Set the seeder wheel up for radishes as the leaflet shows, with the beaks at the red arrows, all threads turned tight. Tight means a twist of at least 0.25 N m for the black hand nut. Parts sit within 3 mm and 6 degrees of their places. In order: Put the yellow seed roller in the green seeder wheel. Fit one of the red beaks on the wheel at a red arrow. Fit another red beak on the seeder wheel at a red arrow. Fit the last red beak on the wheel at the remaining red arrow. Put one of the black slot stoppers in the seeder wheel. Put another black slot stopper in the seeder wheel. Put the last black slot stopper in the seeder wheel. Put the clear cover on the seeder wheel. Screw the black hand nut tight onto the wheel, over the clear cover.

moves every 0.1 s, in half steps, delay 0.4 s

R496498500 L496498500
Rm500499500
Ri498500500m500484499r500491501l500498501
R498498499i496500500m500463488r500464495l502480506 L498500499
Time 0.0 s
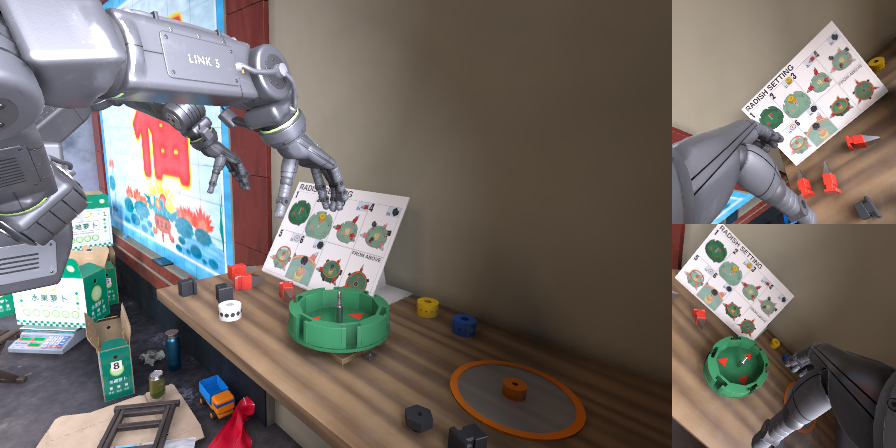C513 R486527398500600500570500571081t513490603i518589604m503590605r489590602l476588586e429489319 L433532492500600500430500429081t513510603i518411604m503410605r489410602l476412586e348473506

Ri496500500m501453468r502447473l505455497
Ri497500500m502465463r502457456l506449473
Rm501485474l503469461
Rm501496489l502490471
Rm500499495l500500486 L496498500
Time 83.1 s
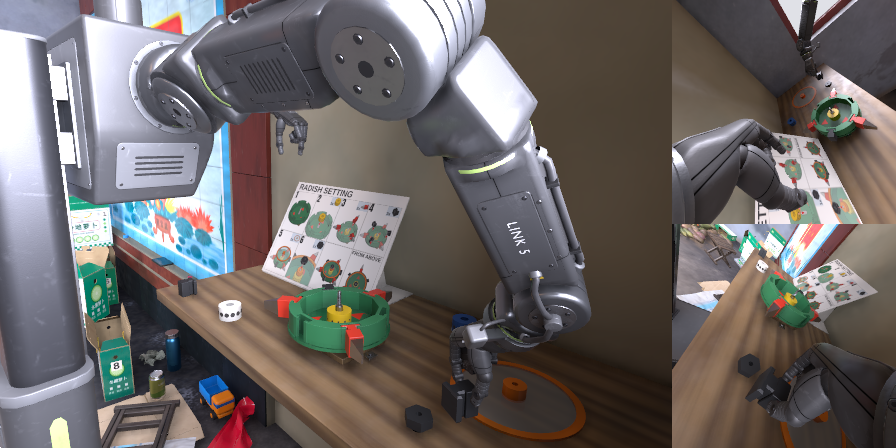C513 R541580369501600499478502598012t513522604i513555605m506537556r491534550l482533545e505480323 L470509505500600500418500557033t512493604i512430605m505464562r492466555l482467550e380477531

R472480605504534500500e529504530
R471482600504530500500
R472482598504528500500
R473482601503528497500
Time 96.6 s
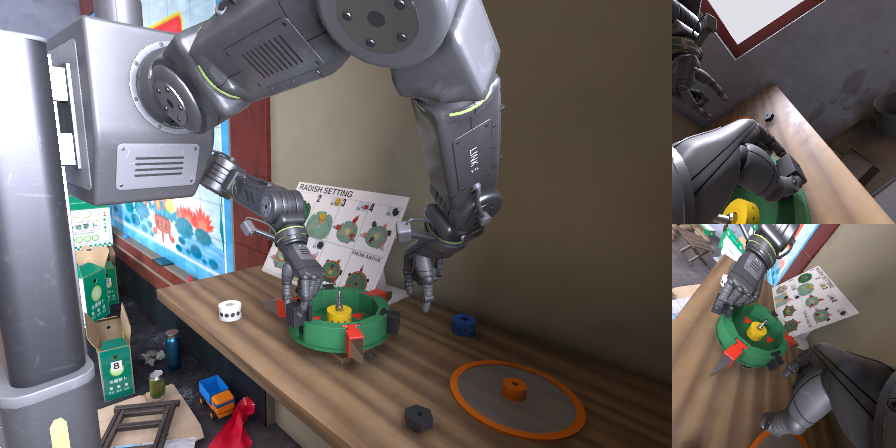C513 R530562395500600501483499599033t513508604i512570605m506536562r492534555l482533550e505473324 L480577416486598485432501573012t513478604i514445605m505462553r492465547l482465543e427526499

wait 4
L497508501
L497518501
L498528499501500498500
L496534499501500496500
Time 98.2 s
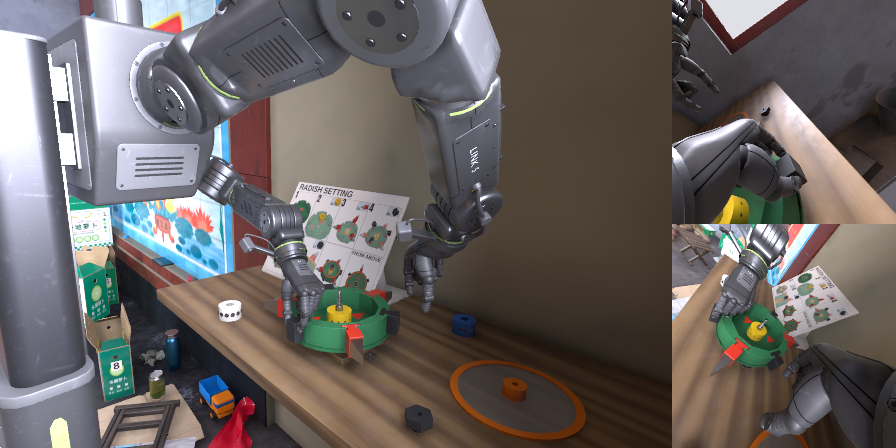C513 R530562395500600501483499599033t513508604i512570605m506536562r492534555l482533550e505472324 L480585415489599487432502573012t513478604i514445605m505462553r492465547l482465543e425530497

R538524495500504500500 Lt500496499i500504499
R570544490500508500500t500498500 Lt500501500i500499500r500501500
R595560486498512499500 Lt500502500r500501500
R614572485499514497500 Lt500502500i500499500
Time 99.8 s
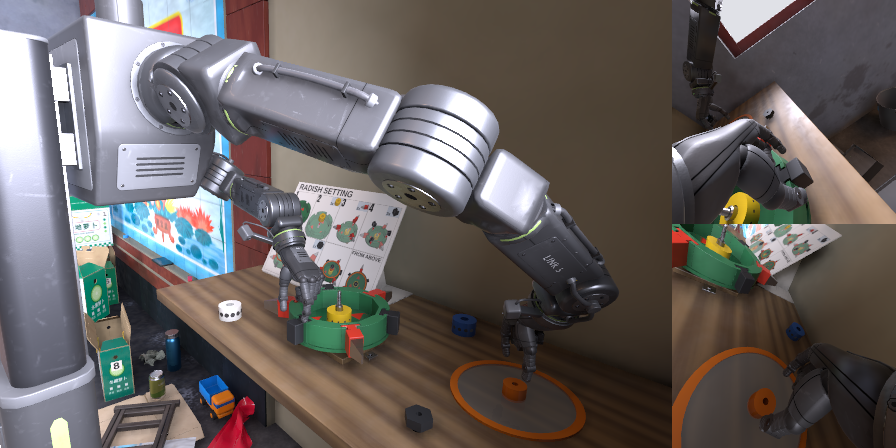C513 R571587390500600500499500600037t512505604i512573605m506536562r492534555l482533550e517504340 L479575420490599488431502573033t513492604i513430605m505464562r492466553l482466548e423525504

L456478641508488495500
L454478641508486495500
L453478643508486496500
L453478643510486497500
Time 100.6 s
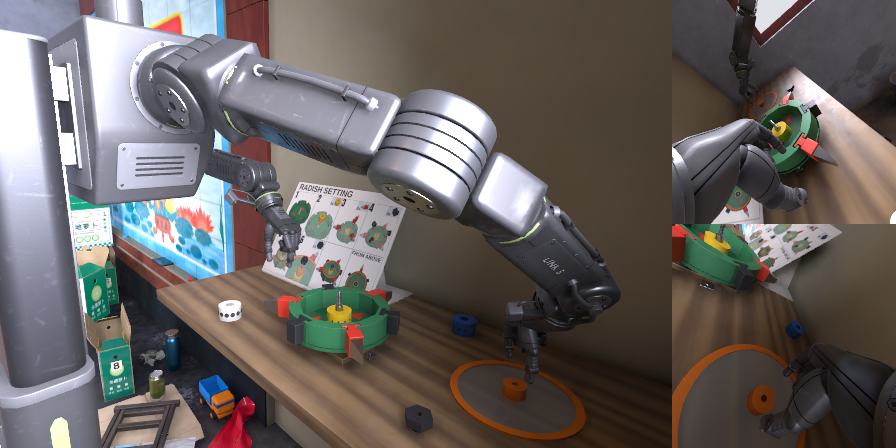C513 R571587390500600500499500600037t512505604i512573605m506536562r492534555l482533550e517504340 L466566463497600494423502563033t513492604i513430605m505464562r492466555l482467550e389509527

L475488572
L483492545503498499500
L490496526
hold
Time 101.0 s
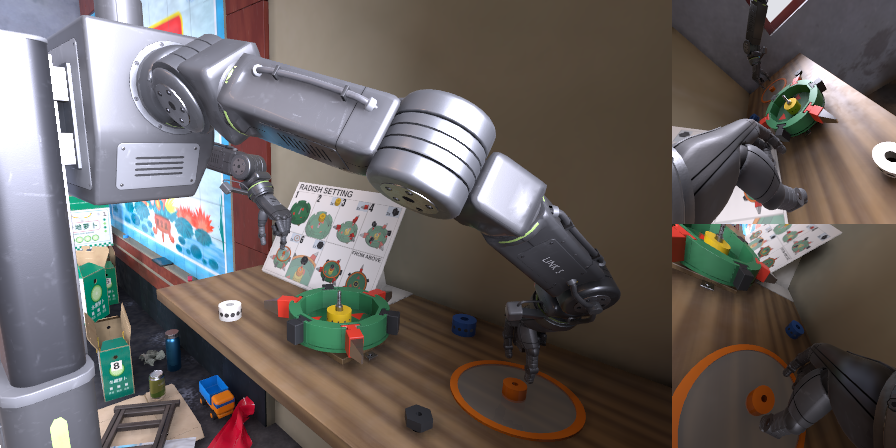C513 R571587390500600500499500600037t512505604i512573605m506536562r492534555l482533550e517505340 L460563485500600498419501559033t513492604i513430605m505464562r492466555l482467550e375503529

L496498505
hold
hold
hold
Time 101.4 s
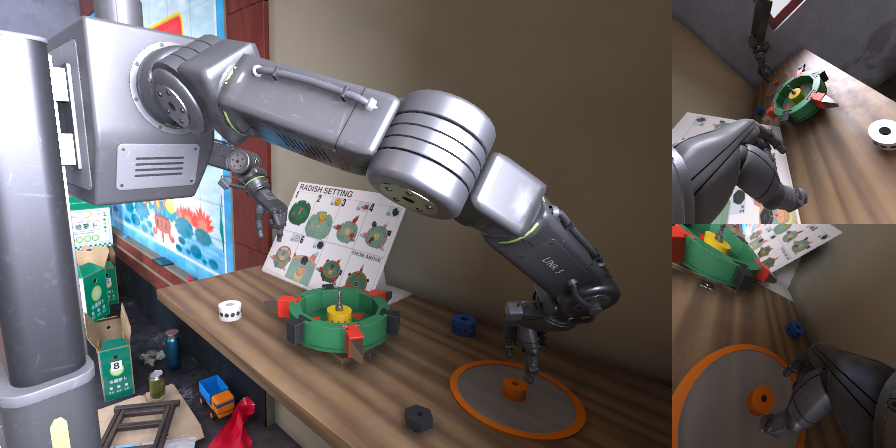C513 R571587390500600500499500600037t512505604i512573605m506536562r492534555l482533550e517505340 L458562492500600499418501558033t513492604i513430605m505464562r492466555l482467550e371500529

R494520498
R494540498500502500500
R494554498
R496552499
R496536499
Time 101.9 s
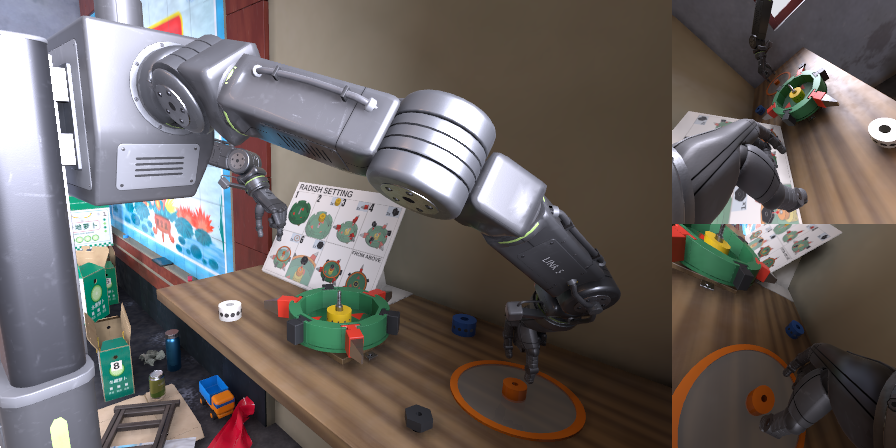C513 R571588390500600500499500600037t512505604i512573605m506536562r492534555l482533550e517505340 L458562492500600499418501558033t513492604i513430605m505464562r492466555l482467550e371500529

hold
hold
hold
hold
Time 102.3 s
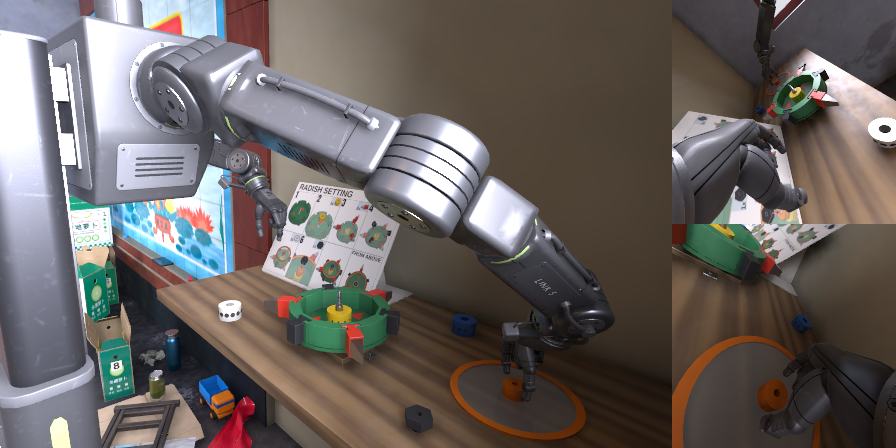C513 R571596390500600500500500600037t512505604i512573605m506536562r492534555l482533550e517511344 L458562493500600499418501558033t513492604i513430605m505464562r492466555l482467550e371500529

hold
R497498501
hold
R497496501
R497496501
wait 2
Rt500504500i500498500
Rt500509500i500492500
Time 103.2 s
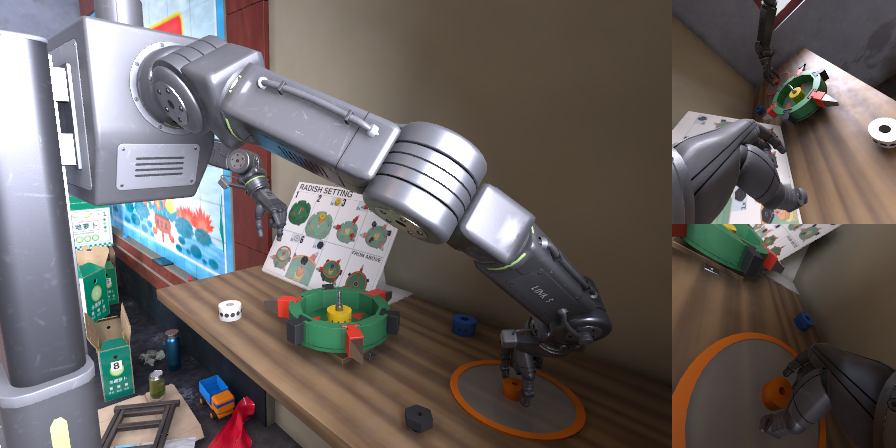C513 R571597390500600500500500600037t512505604i512573605m506536562r492534555l482533550e517511344 L458562492500600499418501558033t513492604i513430605m505464562r492466555l482467550e371500529

Rt500513500i500489500
Rt500512500i500488500
Rt501500500i500498500
Rt500502499i501495499m500500499r500500499
Rt501509498i502489497m500500497r500500497l500500498
Rt501515497i502484496
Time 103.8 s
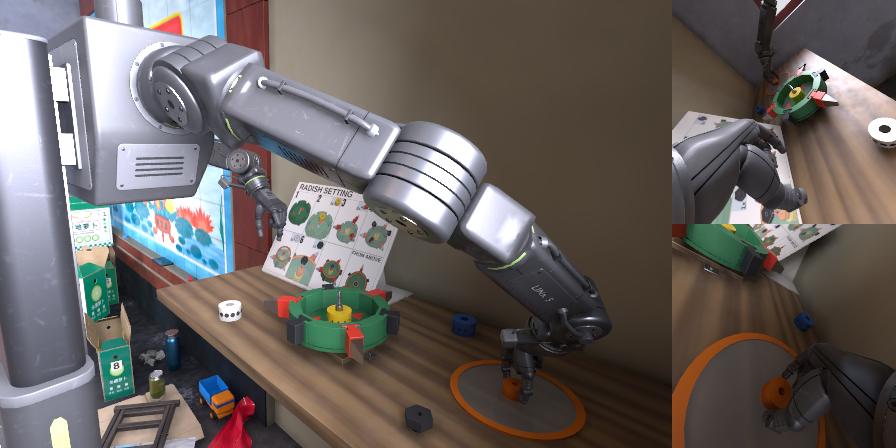C513 R571597390500600500500500600023t512515604i512564605m506536562r492534555l482533550e517511344 L458562492500600499418501558033t513492604i513430605m505464562r492466555l482467550e371500529

R498494499i501487497m500500497l501500498
R496476500t501516497i501485497m500500497r500500498l501501498
R496452500r500500498e504464482
R493422502500496500500t501516496i502484496m500500497r500500498l500500498e500442470
R482398508500492500500r500500498l500500498
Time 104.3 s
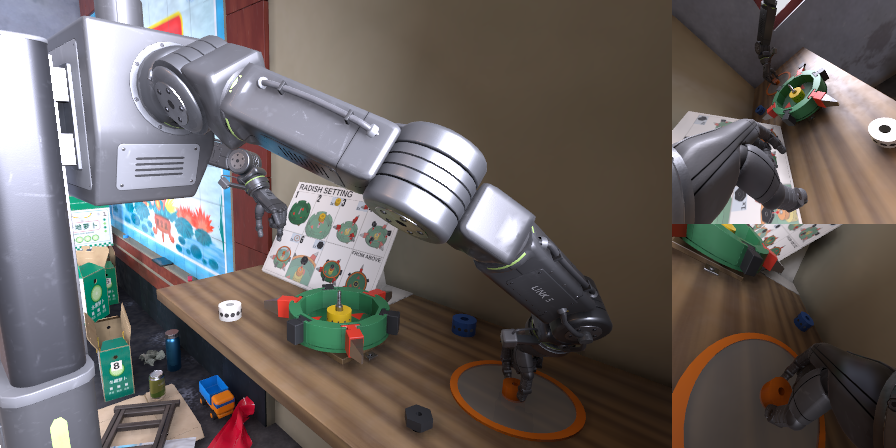C513 R571597390500600500500500600019t513517604i513560605m506536560r492534553l482533548e517511344 L458562492500600499418501558033t513492604i513430605m505464562r492466555l482467550e371500529

R456394526500488500500
R426404545500482500500m500500498r500500498l500500498
R398426562500478500500
R382446571501474503500
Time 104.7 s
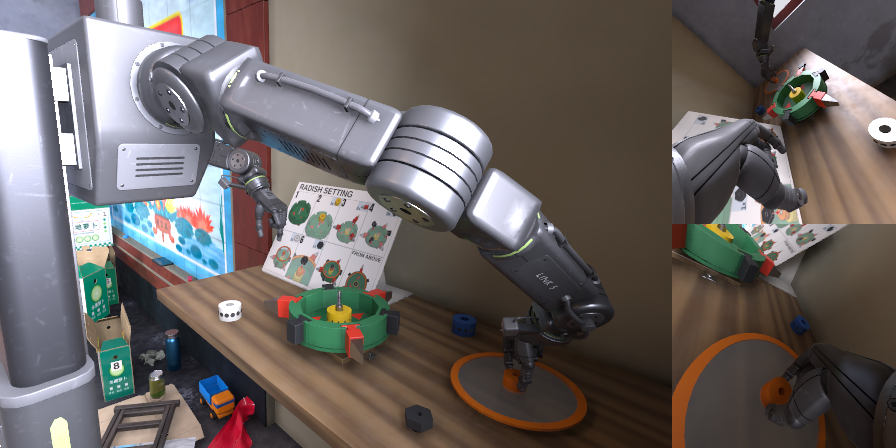C513 R571589390500600500499500600018t513518604i512560605m506536556r492534551l482534546e517503340 L458562492500600499418501558033t513492604i513430605m505464562r492466555l482467550e371500529

R375458577501474503500m500501499r500501499l500501499
R372464580501472503500
R372466580502470501500
R372468580502470501500
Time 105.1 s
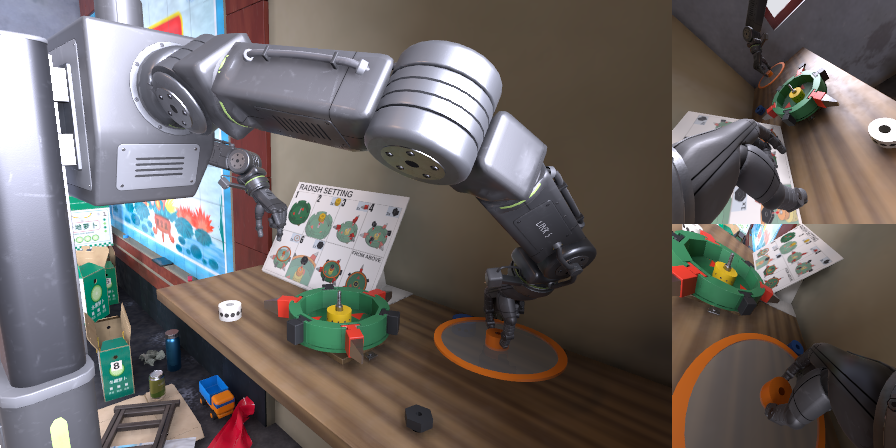C513 R559575397501600499489501599018t513518604i512560605m506536554r492534549l482534544e515493333 L458562492500600499418501558033t513492604i513430605m505464562r492466555l482467550e371500529

R372468580502470501500m500501499r499501499
R370468579500472500500
R370470579500472500500
R372472580502474501500
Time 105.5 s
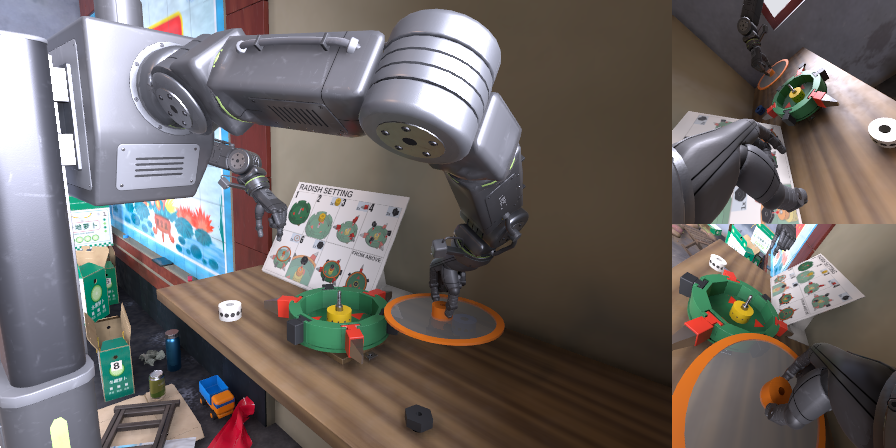C513 R539569410500600499474501597018t513518604i512560605m506537553r492535548l482535543e514491332 L458562493500600499418501558033t513492604i513430605m505464562r492466555l482467550e371500529

R380484575502478501500e524546550
R392500566502482501500
R419518551
R446530531499492502500
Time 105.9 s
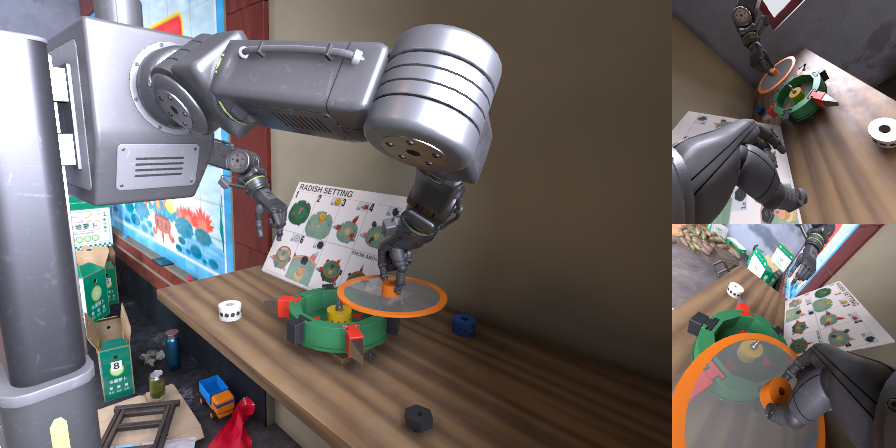C513 R519565423501600499459501591019t513518604i512560605m506538552r491535547l482535543e516496336 L458562493500600499418501558033t513492604i513430605m505464562r492466555l482467550e371500529

R471528515
R485520505500498500500t499515497i503483496r500501500
R493510502
hold
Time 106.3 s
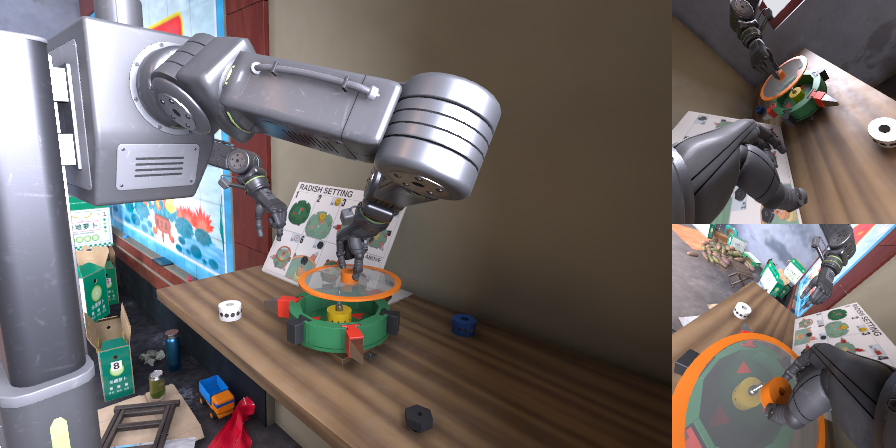C513 R503565433500600500451501587019t513518604i512560605m506538552r491535547l482535543e519503343 L458562493500600499418501558033t513492604i513430605m505464562r492466555l482467550e371500529

R498500499
Rt501517496i502485496
hold
hold
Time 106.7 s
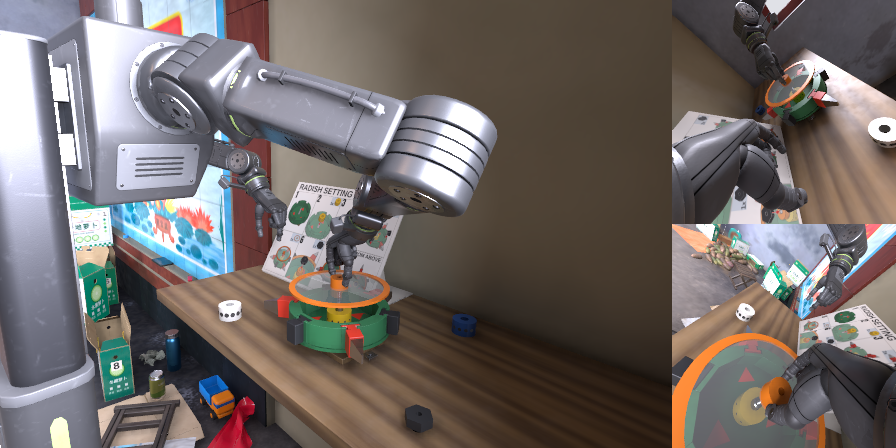C513 R500569434500600499449501586019t512517604i513559605m506538552r491536547l482535543e520505345 L458562493500600499418501558033t513492604i513430605m505464562r492466555l482467550e371500529

hold
hold
R499498497
hold
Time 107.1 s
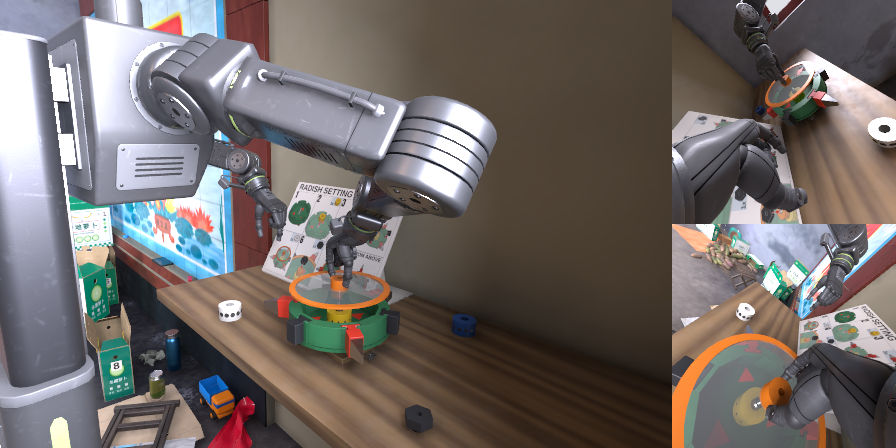C513 R500569434500600500449501586019t512517604i513559605m506538552r491536547l482535543e520505345 L458562493500600499418501558033t513492604i513430605m505464562r492466555l482467550e371500529

Rt503517496
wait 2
R498500499502500501500
R499502502501500503500
R499506502
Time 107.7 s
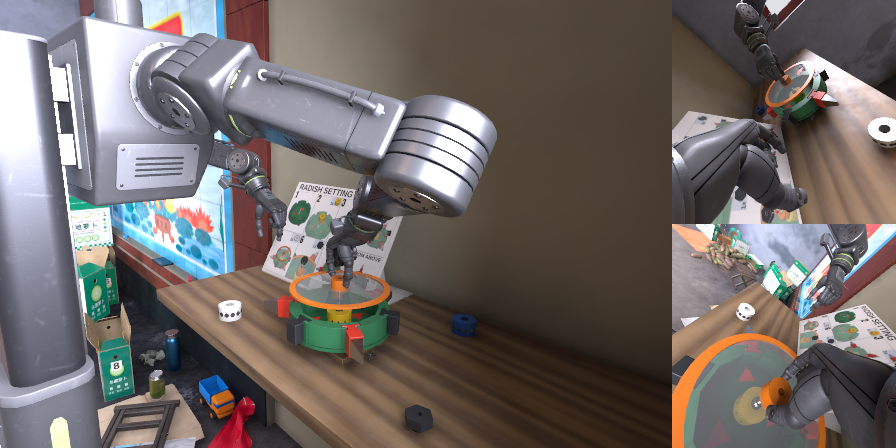C513 R501569434500600500449501586019t512517604i513559605m506538552r491536547l482535543e520505344 L458562493500600499418501558033t513492604i513430605m505464562r492466555l482467550e371500529

R498508499
R498514499
R498516499
R498514499
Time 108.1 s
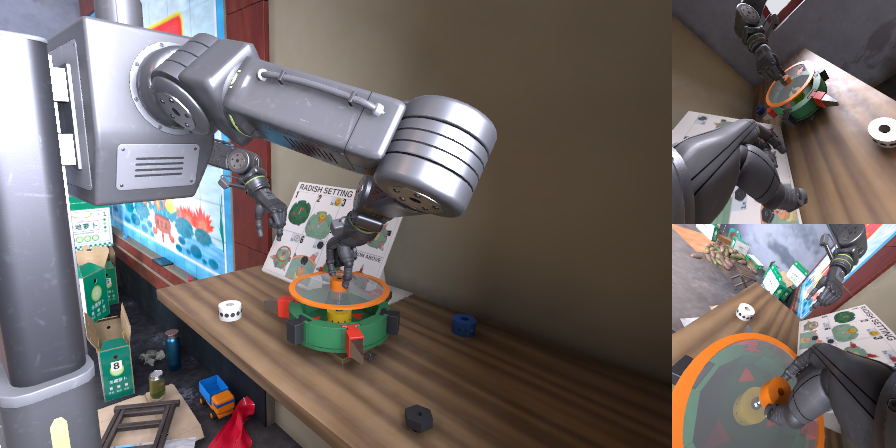C513 R501569434500600500449500586019t513517604i513559605m506538552r491536547l482535543e520506345 L458562493500600499418501558033t513492604i513430605m505464562r492466555l482467550e371500529

hold
hold
hold
hold
